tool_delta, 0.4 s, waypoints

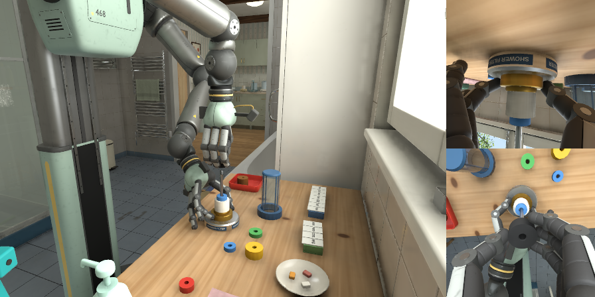R -5 201 665, 0 100 0, -38 0 -93, 33, tips 0 -24 145, 23 19 146, 0 27 147, -23 19 146. L -11 350 668, 53 62 -58, 74 0 67, 52, tips 0 37 144, 23 -78 145, 0 -33 146, -23 -78 145. Base. Camera 385, 0 25 97, 100 0 0

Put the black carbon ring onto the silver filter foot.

R500500520500500502485t500502500i500502500m500493499r500501500 L503500501500500500485t500468490i500500500m500545481r500500500 B500500500
